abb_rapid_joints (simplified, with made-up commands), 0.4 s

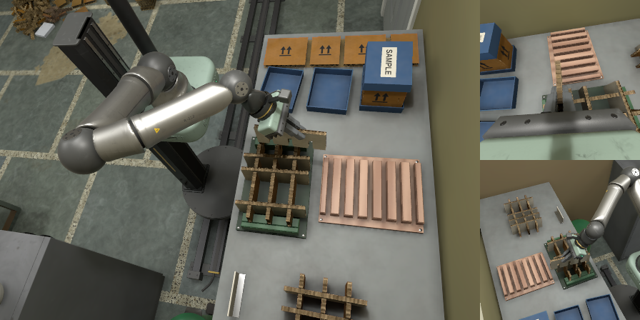R joints 95 67 101 136 -100 56 -122, 477 -153 1030, 63 -6 -78, -8 -100 1, 9. Torso joints 542. Camera 557 -599 1797, -26 41 -88, 96 17 -21
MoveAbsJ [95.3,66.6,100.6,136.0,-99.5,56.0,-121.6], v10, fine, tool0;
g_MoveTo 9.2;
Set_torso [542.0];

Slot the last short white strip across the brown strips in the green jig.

MoveAbsJ [101.4,68.4,103.7,142.2,-96.4,54.2,-126.6], v150, fine, tool0;
g_MoveTo 7.1;
